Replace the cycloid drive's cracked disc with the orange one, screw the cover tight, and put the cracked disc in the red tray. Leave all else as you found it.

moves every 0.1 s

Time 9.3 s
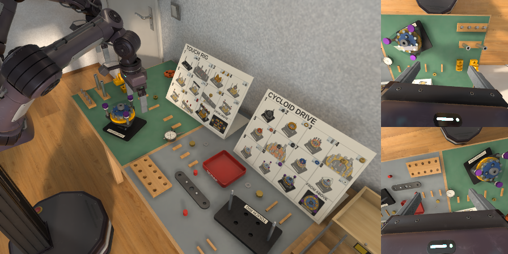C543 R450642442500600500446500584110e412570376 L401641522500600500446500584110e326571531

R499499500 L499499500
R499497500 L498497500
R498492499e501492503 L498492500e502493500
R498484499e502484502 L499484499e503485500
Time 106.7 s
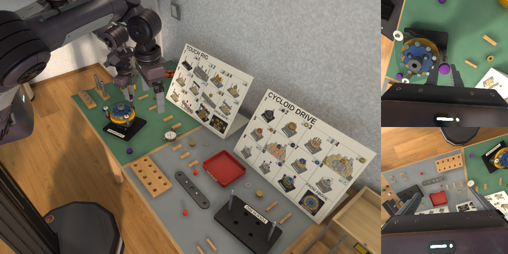C543 R470614409500600500455500589110e425543348 L428680500500600501537500593024e366584529

L501499498499443499500e501504500
L501499498500447499515e502501499
L501499499500467499507e502497498
L501499499500488499500
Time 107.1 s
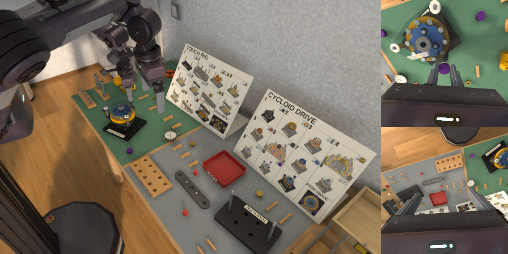C543 R470615409500600500455500589110e425543348 L428680499500600500467500595024e366584529

hold
hold
hold
hold
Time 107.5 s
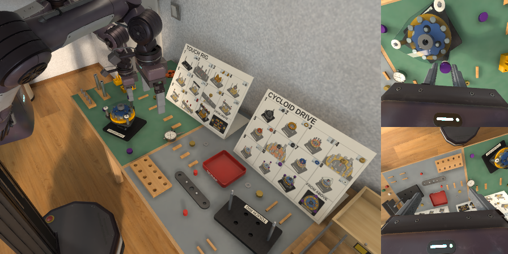C543 R470615409500600500455500589110e425544348 L429680499500600501465500594031e366584529

hold
hold
hold
L499500500500525500500
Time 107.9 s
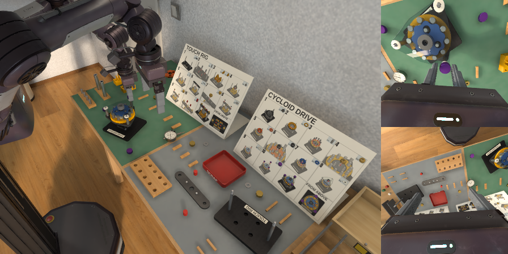C543 R470615409500600500455500589110e425543348 L429680499500600500470500596031e366584529

L499500500500549500500e503491496
L498499500500556500500
L499499499500557500500e504487494
L499499499500557500500
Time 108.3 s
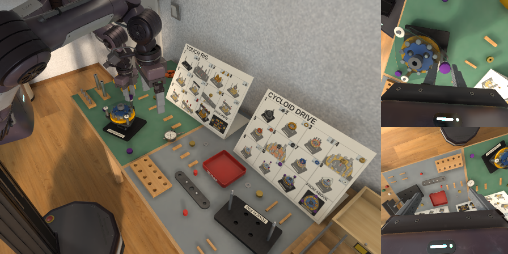C543 R470615409500600500455500589110e425543348 L429680499500600500553500585031e367579527

L499499500501557500500
L499500500501558500500
L499499500500558500500
L498499500500558500500e502499498
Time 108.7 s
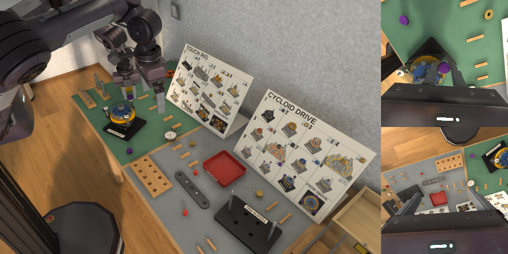C543 R470615409500600500455500589110e425543348 L429680499500600500597500524031e368575525

L498499500500557500500e502504500
L499500500500557500500
L499499500500558500500e503500498
L499499499501558500500e501504501
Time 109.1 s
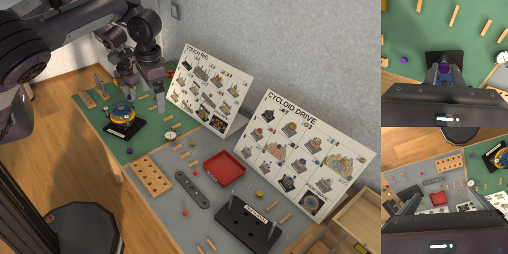C543 R470615409500600500455500589110e425543348 L429680499500600500573500432031e368575525

L499499500500557499500
L499500500500557500500e502501499
L499499500501557500500
L498499499500558500500e502503499
